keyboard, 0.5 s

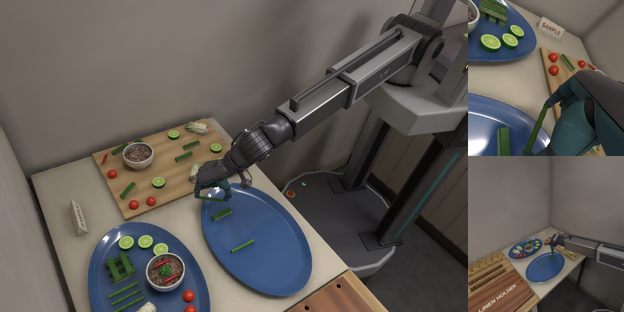R 6 807 657, 3 100 0, -100 3 8, 42, tips 14 2 122, 15 85 123, 7 33 73, -8 29 67, -17 31 59. Base. Camera 879, 7 70 72, 100 -9 0

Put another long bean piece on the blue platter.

> d70 f14 s81 q28 x15 thumb 1 -1 0 index 0 2 0 ring 0 1 0 little 1 0 1
